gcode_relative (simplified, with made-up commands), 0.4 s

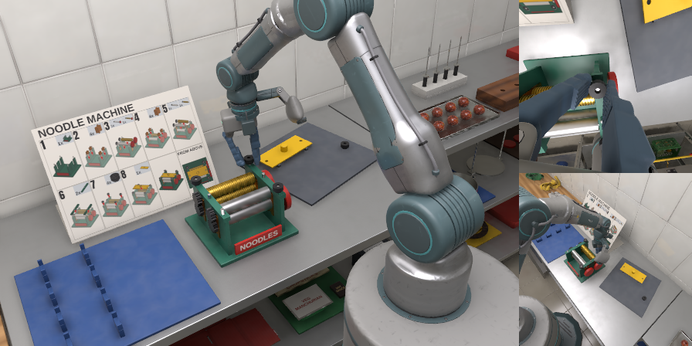R 581 -63 145, -5 -8 -100, -55 -83 9, 23. Base. Camera -325 705 928, 62 -54 -57, -68 -73 -5

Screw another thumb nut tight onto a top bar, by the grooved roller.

G91 G1 X-4.6 Y9.0 Z-0.1 A0.2 B-0.3 C-47.0 S0.0
